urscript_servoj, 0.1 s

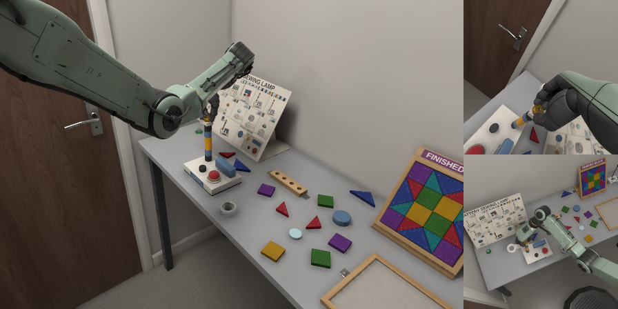R joints 2 39 64 37 -93 -70, 724 104 221, 0 3 -100, 28 96 3, 16, tips 18 39 148, 32 73 150, 7 75 150, -13 49 75. Torso joints 837. Base. Camera -82 -475 704, 72 43 -54, 52 -85 2
servoj([0.0390, 0.6889, 1.1228, 0.6491, -1.6147, -1.2287])
rq_move(219)
set_thumb([0.018, 0.039, 0.148])
set_index([0.032, 0.073, 0.150])
set_middle([0.007, 0.075, 0.150])
set_ring([-0.013, 0.049, 0.075])
set_torso([0.837])
set_base([0.000, 0.000, 0.0000])

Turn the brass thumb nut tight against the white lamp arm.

servoj([0.0269, 0.6040, 1.2763, 0.5796, -1.5311, -0.9969])
rq_move(252)
set_thumb([0.023, 0.060, 0.141])
set_index([0.029, 0.061, 0.146])
set_middle([0.007, 0.065, 0.145])
set_ring([-0.013, 0.049, 0.072])
set_base([0.000, 0.000, -0.0004])
